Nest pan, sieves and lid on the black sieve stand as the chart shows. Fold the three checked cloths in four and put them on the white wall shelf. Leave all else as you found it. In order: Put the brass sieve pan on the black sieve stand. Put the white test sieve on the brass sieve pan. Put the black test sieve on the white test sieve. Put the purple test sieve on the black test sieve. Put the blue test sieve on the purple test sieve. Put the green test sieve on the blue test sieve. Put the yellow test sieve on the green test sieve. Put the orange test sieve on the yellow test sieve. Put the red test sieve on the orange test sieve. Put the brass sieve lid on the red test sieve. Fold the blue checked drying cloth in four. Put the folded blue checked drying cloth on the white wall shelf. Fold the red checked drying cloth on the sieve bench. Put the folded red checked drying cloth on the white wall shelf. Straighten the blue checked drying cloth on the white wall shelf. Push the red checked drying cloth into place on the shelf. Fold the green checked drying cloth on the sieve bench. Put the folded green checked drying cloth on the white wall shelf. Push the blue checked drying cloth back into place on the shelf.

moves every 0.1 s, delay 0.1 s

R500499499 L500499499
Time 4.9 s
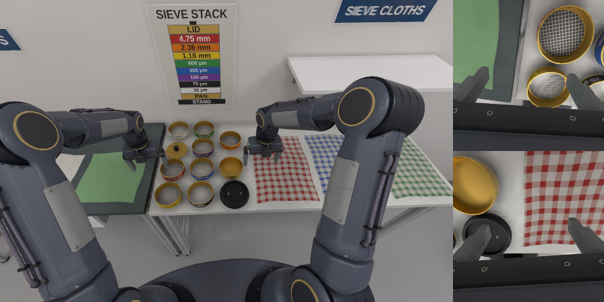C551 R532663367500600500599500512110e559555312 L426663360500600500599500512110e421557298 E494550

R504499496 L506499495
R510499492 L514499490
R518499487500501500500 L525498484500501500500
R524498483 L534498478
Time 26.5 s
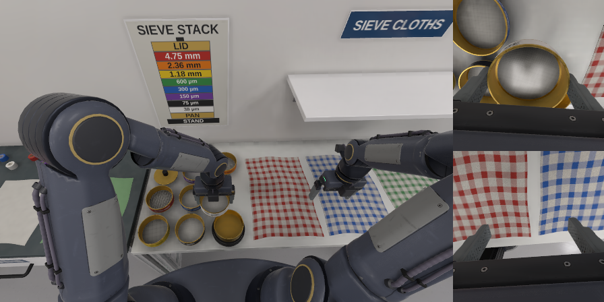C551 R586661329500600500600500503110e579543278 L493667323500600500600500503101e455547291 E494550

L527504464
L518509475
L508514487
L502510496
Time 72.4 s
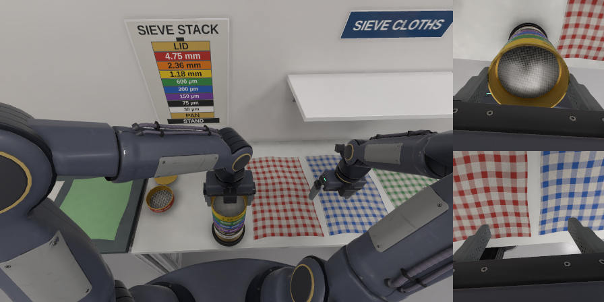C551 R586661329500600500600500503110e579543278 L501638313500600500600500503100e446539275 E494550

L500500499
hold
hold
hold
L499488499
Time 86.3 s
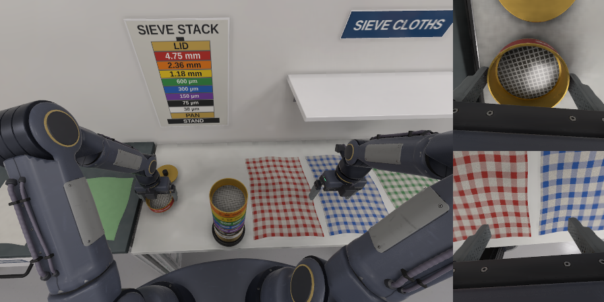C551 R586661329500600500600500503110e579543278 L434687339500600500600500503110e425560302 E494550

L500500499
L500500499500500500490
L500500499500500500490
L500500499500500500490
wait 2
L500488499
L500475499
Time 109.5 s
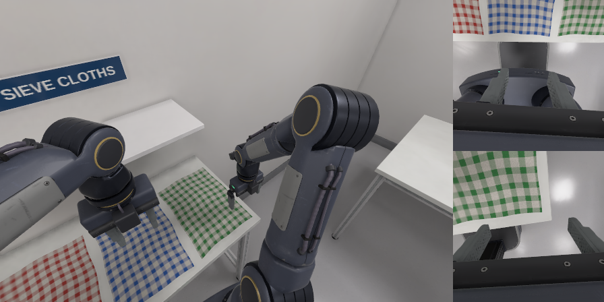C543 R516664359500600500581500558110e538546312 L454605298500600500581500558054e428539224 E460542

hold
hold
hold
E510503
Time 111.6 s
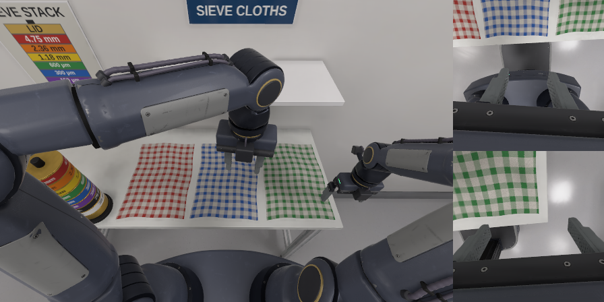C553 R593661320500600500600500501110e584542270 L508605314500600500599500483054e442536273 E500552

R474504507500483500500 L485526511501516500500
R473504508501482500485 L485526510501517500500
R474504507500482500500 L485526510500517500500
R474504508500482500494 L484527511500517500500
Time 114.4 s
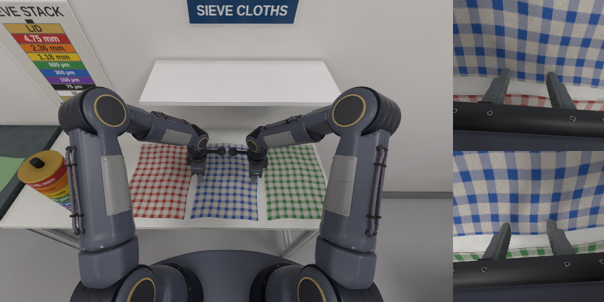C553 R526686356501600499504500600050e563569319 L474686358500600499496499400051e437569319 E500552

hold
hold
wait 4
R501499499 L501499499
R502499499 L502499499
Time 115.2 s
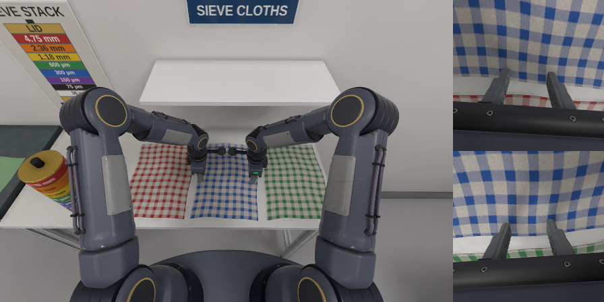C553 R526686357500600500504500600050e563569319 L474686359500600500496500400051e437570320 E500552

hold
hold
hold
R500501499 L500501499
R500503499 L500503499
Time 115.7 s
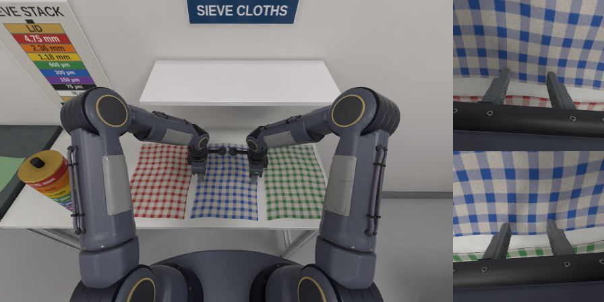C553 R526686357500600500504500600050e563569319 L474686359500600500496500400051e438570320 E500552

R500505499 L500505499
R500506499 L500506499
R500506499 L500506499
R500506499 L500505499
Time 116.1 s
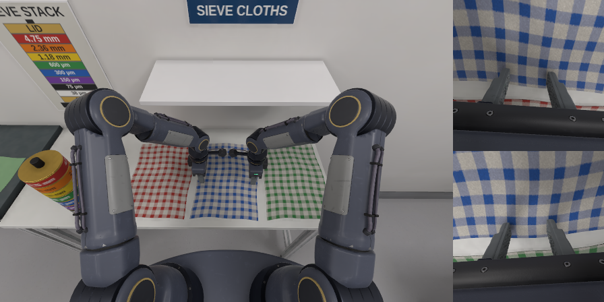C553 R526689357500600500504500600050e563570320 L474689359500600500496500400051e438571321 E500552

R500504499 L500504499
R500503499 L499503499500500500497
hold
hold
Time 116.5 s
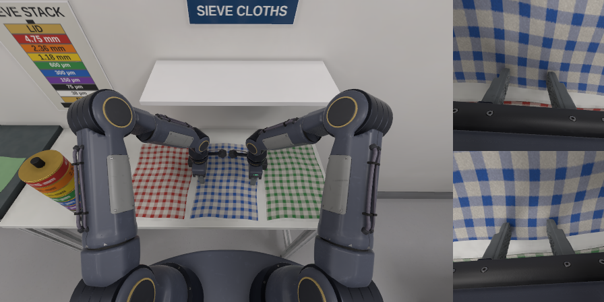C553 R526690357501600500504500600050e562571321 L474690359500600500496500400051e438572322 E500552

L500503499500500500509
hold
hold
hold
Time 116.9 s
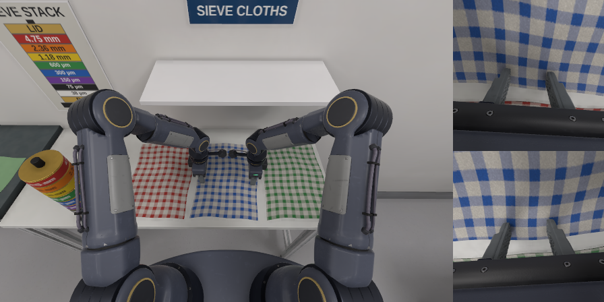C553 R526690357501600500504500600050e562572322 L474690359500600500496500400050e439572322 E500552

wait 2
R500503499500500501493 L499503498500500500492
R500502499500500501490 L499502498500500500490
R500502499500500500490 L500502498500500500490
hold
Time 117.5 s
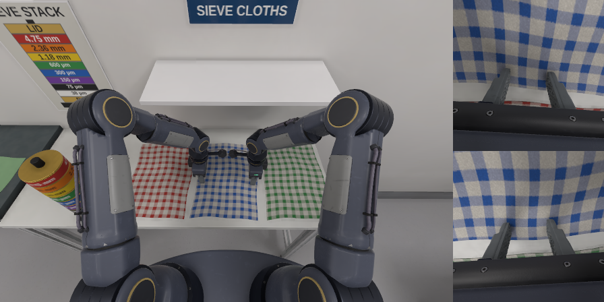C553 R526690357500600500504500600050e563572321 L474690359500600500496500400050e439572322 E500552

hold
R500502498500500500497 L499502499500500500497
hold
hold
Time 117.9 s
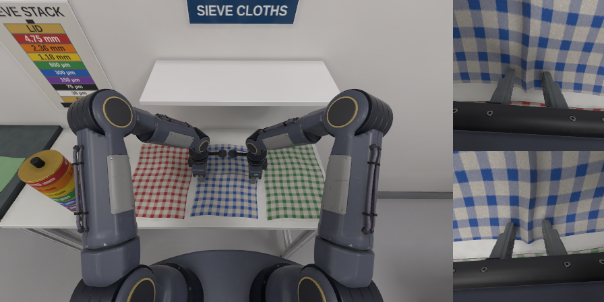C553 R526690357500600500504500600037e563571321 L474690359500600500496500400038e439572322 E500552

R500502499500500500493 L500502499500501500492
hold
L500502498500500500500
hold
hold
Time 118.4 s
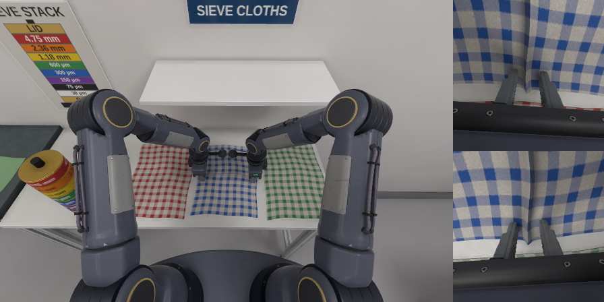C553 R526690357500600500504500600030e563571321 L474690359500600500496500400030e439572322 E500552

R500502498500500500493 L499502499500500500494
hold
hold
hold
R501502499500500500494 L500502499500500500494
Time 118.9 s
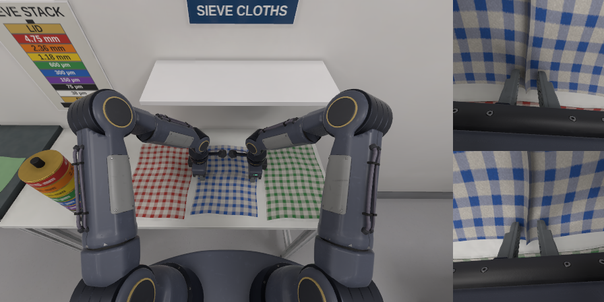C553 R526690357500600500504500600023e562571321 L474690359500600500496500400024e439572322 E500552

hold
R501502499500500500493 L500502498500500500493
hold
hold
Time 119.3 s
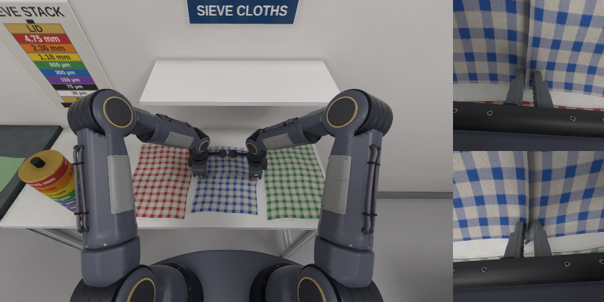C553 R526690357500600500504500600012e563571321 L474690359500600500496500400012e439572322 E500552

R500502499500500500496 L500502499500500500496
hold
hold
R500502498500500500495 L499502498500500500495
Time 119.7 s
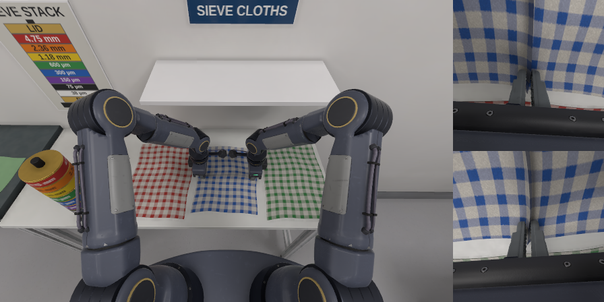C553 R526690357500600500504500600006e562571321 L474690359500600500496500400007e439572322 E500552

hold
hold
L500502498
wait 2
R500496498503500500500 L499496497503500499500
R500489497507500500500 L499489496506500499500
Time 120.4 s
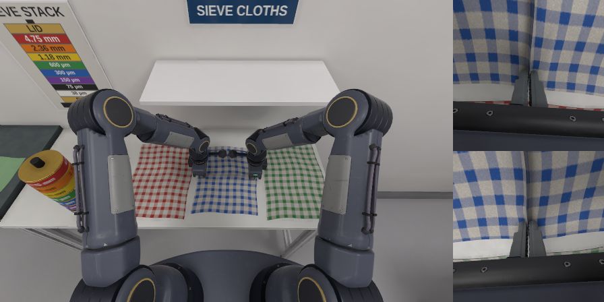C553 R526690357501600500504500600002e562571321 L474690359500600501496501400002e439572322 E500552

R500480496510499500500 L500480496510500500500
R500474496512499500500 L500474496512499500500
R500472497512499500500 L500471496512499500500
R500471499510499499500 L499471498510499500500
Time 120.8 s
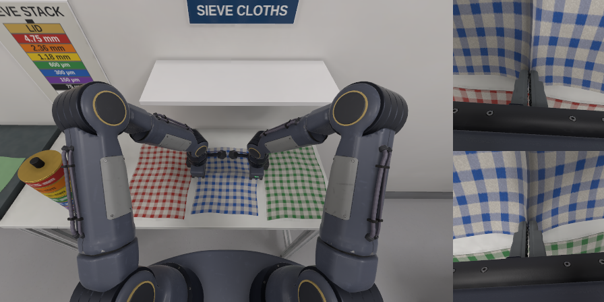C553 R526682356500599514503486599002e560562314 L474682357501599514497514401002e441562314 E500552

R500472501508500499500 L499473500508499500500
R500472503507500500500 L499473501507499500500
R500472503506499500500 L500472501506499500500
R500472503506499499500 L500472501506499500500
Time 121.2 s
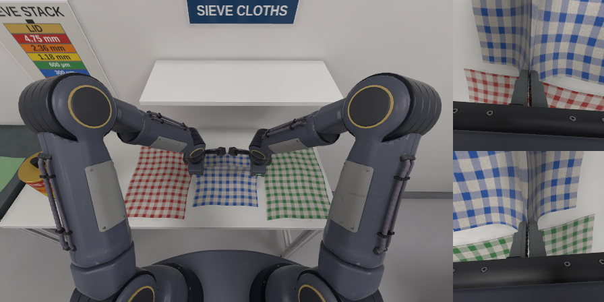C553 R526670356500596527503473596002e559552304 L474670357501596527498527404002e442552304 E500552

R500472503506499499500 L499472501506499500500
R500472503506499500500 L499472501506499500500
R500472503506499500500 L500472501506500500500
R500473503506499500500 L500472501506500500500
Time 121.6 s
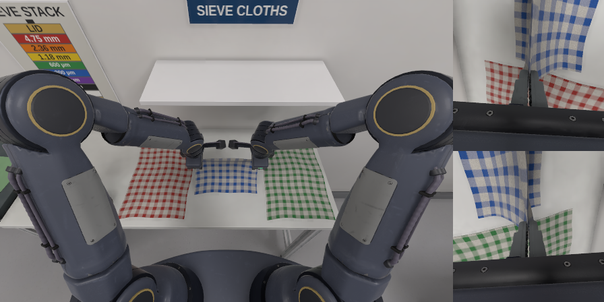C553 R526658358500594535501465593002e561546296 L474658358500593536499536407002e440546295 E500552

R500478502505499500500 L500478501505499500500
R500484501 L500485501503499500500
R500493500502500500500 L499493500
hold
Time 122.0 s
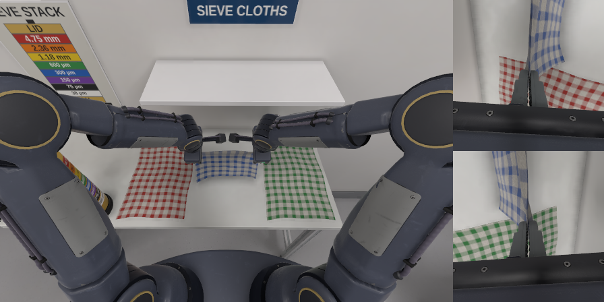C553 R526648359500591542500458591002e564543290 L474648359500591542500542409002e438542289 E500552

L500499499
R500499499
L500499499501500500500
hold
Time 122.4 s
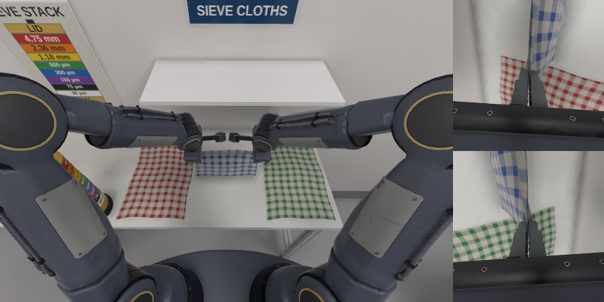C553 R526648359500590543500457590002e563543289 L474648359500591542500542409002e438542288 E500552

hold
hold
hold
hold
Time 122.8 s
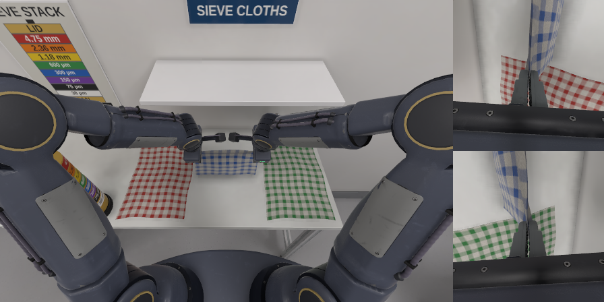C553 R526648360500590543500457590002e563543289 L474648359500591543500543409002e438542288 E500552

hold
hold
hold
R500502494 L500502494
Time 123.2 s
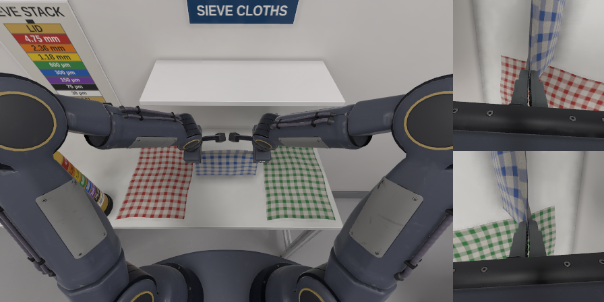C553 R526648360500590543500457590002e563543289 L474648359500591542500542409002e438542288 E500552

R500505488 L500505488
R500507482 L500507482
R500509479 L500509479
R500511477 L500511478
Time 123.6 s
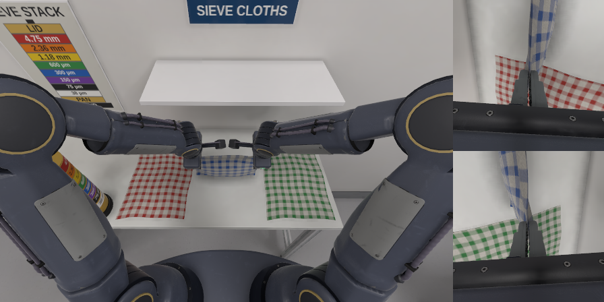C553 R526650354500590543500457590002e563542288 L474650354500590543500543410002e439541287 E500552

R500513478499500500500 L500513478
R500515480e496501503 L500515479499500500500
R500516481499500500500 L500516480498500500500
R500517480498500500500 L500517480498500500500
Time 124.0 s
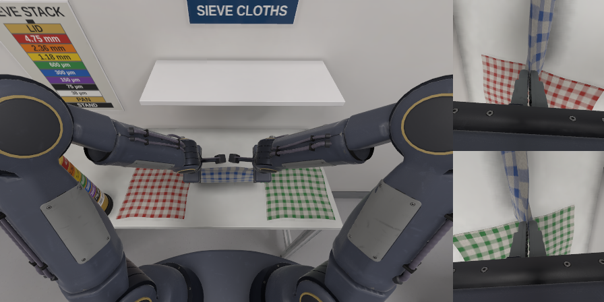C553 R526657345500591542500458591002e561541287 L474657345500591542500542409002e442540285 E500552

R500517480 L500517481
R500517481499500500500 L500517482499500500500
R500517482499500500500 L500517481498500500500
R500517482499500500500 L500517481
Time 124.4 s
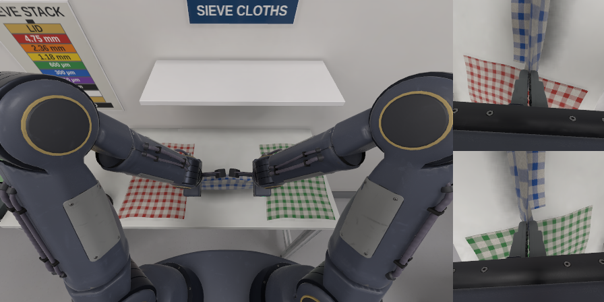C553 R526664337500592540500460592002e556542289 L474664337500592540500540408002e448541287 E500552

R500517481499500500500 L499517482
R500517481499500500500 L500517482499500500500
R500517482498500500500 L500517482498500500500
R501517482 L500517482
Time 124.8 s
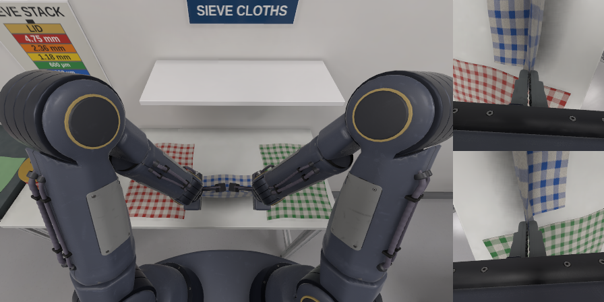C553 R526673328500593537500463593002e552545296 L474673328500593537500537407002e454544293 E500552

R501517481499500500500 L500517481499500500500
R500516481499500500500 L500517481
R500516481 L499517481499499500500
R500517480499500500500 L500517481498499500500
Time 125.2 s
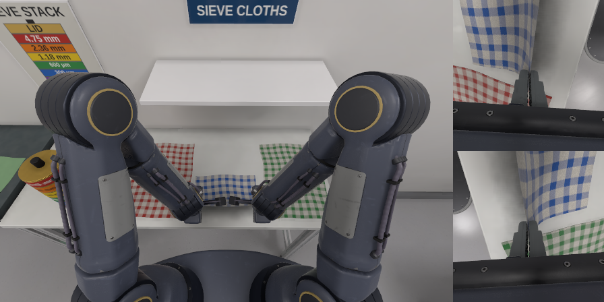C553 R526681320500593536500464593002e551552305 L474681320500593536500536407002e453551303 E500552

R500516481498500500500 L500516481
R500512485 L500512485
R499508490 L500508489
R500504494 L500504494499500500500
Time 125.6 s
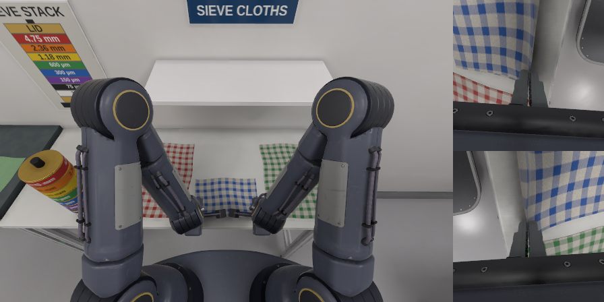C553 R526686314500594534500466594002e550558312 L474686314500594535501535406002e455557310 E500552

hold
L500499499
hold
R500499500500500500522 L500499499501500500522
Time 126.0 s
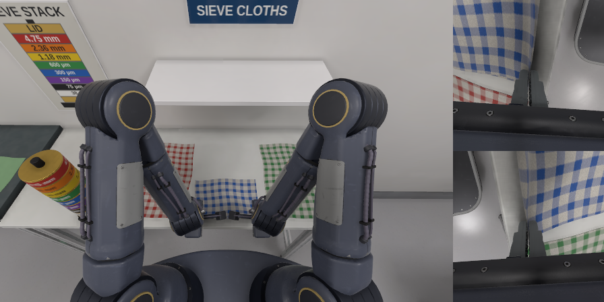C553 R526687314500594534500466594002e549560314 L474687313500594534500534406002e455558311 E500552

hold
R500500499
hold
hold
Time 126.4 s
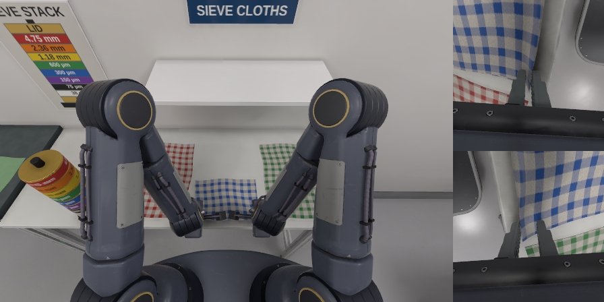C553 R526687314500594534500466594024e549560313 L474687313500594535500535406015e455558311 E500552

hold
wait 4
L499500500
hold
hold
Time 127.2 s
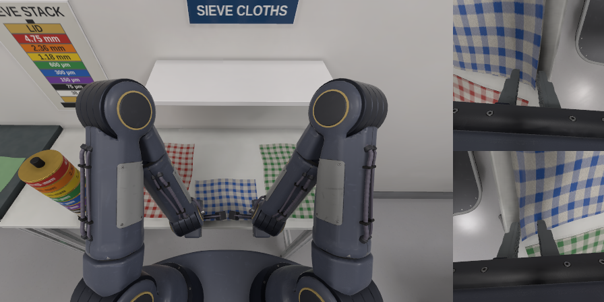C553 R526687314500594534500466594024e549560314 L474687313500594535500535406024e455558312 E500552

L500500499
hold
R500498498500500500504 L500499498500500500504
R500494494e496493494 L500494494
R501488490499500500514e497486486 L499488490499500500514
R502481492495501499500e502472469 L498480493495501501500e498470466
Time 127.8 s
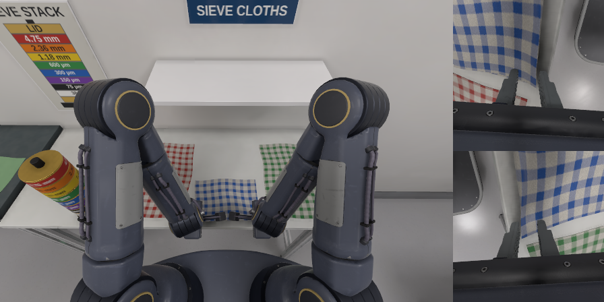C553 R526685312500594534500466594024e549559312 L474686312500594534500534406035e455558311 E500552

R502477495491503499513e503463454 L498476498490502501500e502461449
R500482498491507502500e500473463 L500482504491507501500e510472457
R499491501493511503500 L501491510493511501505e517486474
R501497503495511502500 L500496514495511501500
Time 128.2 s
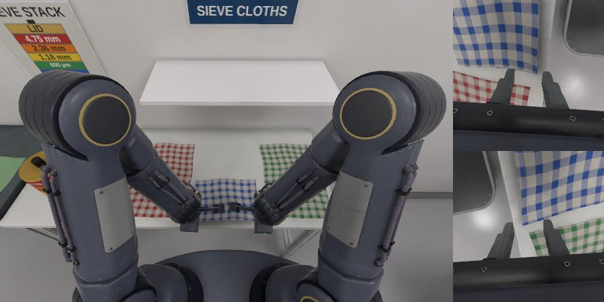C553 R527677311501597523507477597041e549546298 L473677313500597523493523403043e456545295 E500552

R502497503496510501500 L500497514497510501500e490500503
R502497501496509501504 L499498511497509501500e472504512
R501497501496511501500 L498498512495511501500e460508516
R501497502495513501500 L497497515494513502504e458511516
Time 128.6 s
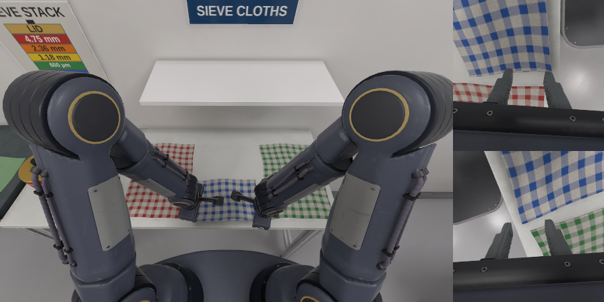C553 R527676312502599516523484596045e551545295 L473677318502599517478517404043e453544294 E500552

R502497504494514502500 L497496517494515502500
R502497503494514502504 L498496518494515502500
R502497503494514502500 L498496518494515502500
R502496503494514502500 L498496517494515502503
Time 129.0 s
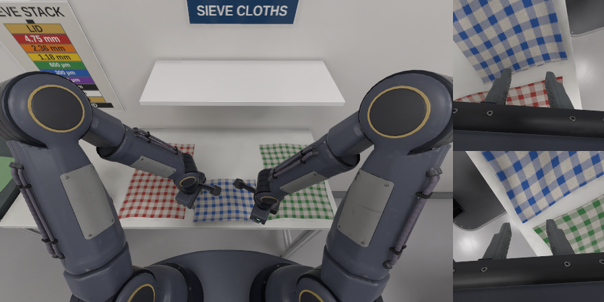C553 R528675314502600507543493590049e558546296 L472675326501600507458507410047e437549300 E500552

R502497503495512502500 L498497514496512501500
R501498502497509501500 L499498510497509501500
L499499505498505501500
R500499499499501500500
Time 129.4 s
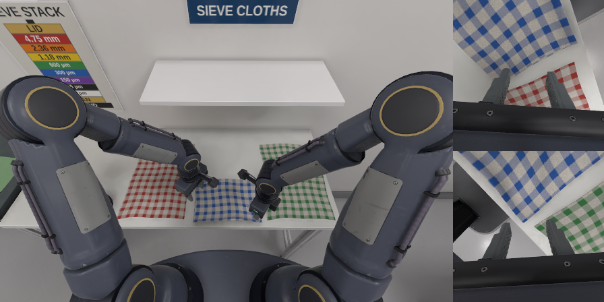C553 R529674315500600500557499582049e563547297 L471674332500600500443500418050e431554304 E500552

hold
hold
hold
hold
R497501500501504500500 L503500503500504500500
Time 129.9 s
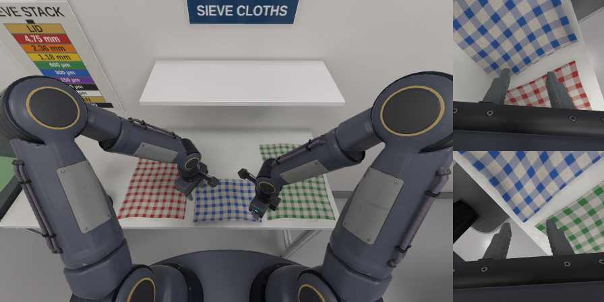C553 R529674315500600500557500582049e563548297 L471674332500600500443500418050e431554304 E500552

R494502499501509500500 L506501507500509500500
R490502499500513500500 L508503510500513500500
R488503499500516500500 L510504512500516500500
R487504499500517500500 L510504513501518500500
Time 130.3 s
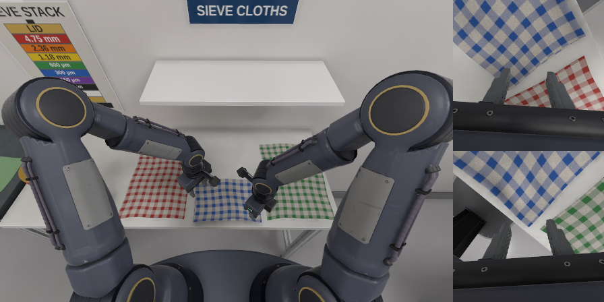C553 R525675315500600500571500570049e558548299 L474675337500600500429500430050e431558309 E500552

R487504499500518500500 L511504513501518500500
R487504499500518500500 L511503513500517500500
R487504498500517501500 L511503514500517500500
R487504498501517501500 L512504513500518500500
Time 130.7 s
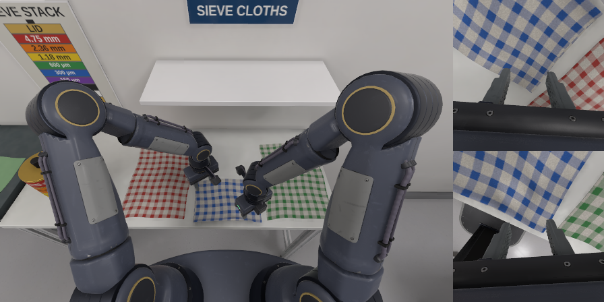C553 R519677315500600500587500549049e550548300 L479677343500600500413500451050e433563314 E500552

R486504499501518500500 L512504511500518500500
R483505500500518500500 L515505510501517500500
R480507500500516500500 L519507509501516500500
R474510501500516500500 L528510506500516499500
